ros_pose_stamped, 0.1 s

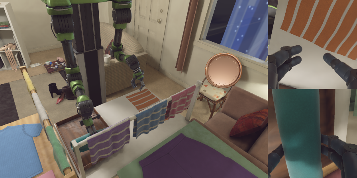R 535 -297 107, 45 1 -89, 89 0 45, 56, tips 0 -54 145, 12 19 147, -12 18 147. L 348 203 183, 1 0 -100, 96 29 1, 40, tips 0 29 145, 12 -28 147, -12 -28 147. Base. Camera 1213 -531 1004, -63 50 -59, 60 80 5
right_pose: {position: {x: 0.5346, y: -0.2972, z: 0.1069}, orientation: {x: 0.686, y: 0.690, z: 0.165, w: 0.162}}
right_gripper: {position: 0.0559}
right_thumb: {thumb_x: 0.0000, thumb_y: -0.0543, thumb_z: 0.1451}
right_index: {index_x: 0.0115, index_y: 0.0190, index_z: 0.1474}
right_middle: {middle_x: -0.0115, middle_y: 0.0183, middle_z: 0.1472}
left_pose: {position: {x: 0.3478, y: 0.2031, z: 0.1834}, orientation: {x: 0.594, y: 0.805, z: 0.003, w: 0.003}}
left_gripper: {position: 0.0400}
left_thumb: {thumb_x: 0.0000, thumb_y: 0.0294, thumb_z: 0.1450}
left_index: {index_x: 0.0115, index_y: -0.0276, index_z: 0.1467}
left_middle: {middle_x: -0.0115, middle_y: -0.0278, middle_z: 0.1467}
base: {forward: 0.0000, left: 0.0000, turn_left: 0.000}

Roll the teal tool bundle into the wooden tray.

right_pose: {position: {x: 0.5353, y: -0.2973, z: 0.0951}, orientation: {x: 0.686, y: 0.691, z: 0.161, w: 0.160}}
right_gripper: {position: 0.0413}
right_thumb: {thumb_x: 0.0000, thumb_y: -0.0375, thumb_z: 0.1452}
right_index: {index_x: 0.0115, index_y: 0.0061, index_z: 0.1430}
right_middle: {middle_x: -0.0115, middle_y: 0.0069, middle_z: 0.1427}
left_pose: {position: {x: 0.3476, y: 0.2035, z: 0.1834}, orientation: {x: 0.594, y: 0.805, z: 0.003, w: 0.003}}
left_gripper: {position: 0.0401}
left_thumb: {thumb_x: 0.0000, thumb_y: 0.0298, thumb_z: 0.1457}
left_index: {index_x: 0.0115, index_y: -0.0280, index_z: 0.1467}
left_middle: {middle_x: -0.0115, middle_y: -0.0277, middle_z: 0.1468}
base: {forward: 0.0000, left: 0.0001, turn_left: 0.000}
